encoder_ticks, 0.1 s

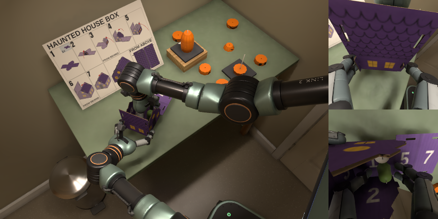R joints 47 -14 40 -13 -94 91, 602 -117 98, -11 -8 -99, 16 -99 6, 50, tips 0 -34 146, 12 33 147, -12 33 147. L joints 35 -9 42 54 -71 0, 603 -46 106, 11 -85 -51, -98 -17 6, 93, tips 0 52 147, 12 -58 147, -12 -59 147. Torso joints 883. Base. Camera 274 220 931, 31 -40 -86, -84 -55 -4
2577,1892,2498,1905,983,3088,50,0,-34,146,12,33,147,-12,33,147,2442,1951,2527,2664,1236,2044,93,0,52,147,12,-58,147,-12,-59,147,883,0,0,2048

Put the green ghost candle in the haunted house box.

2566,1887,2553,1899,939,3080,50,0,-34,145,12,33,147,-12,33,147,2441,1951,2529,2665,1235,2044,78,0,35,146,12,-51,148,-12,-38,149,883,0,0,2048
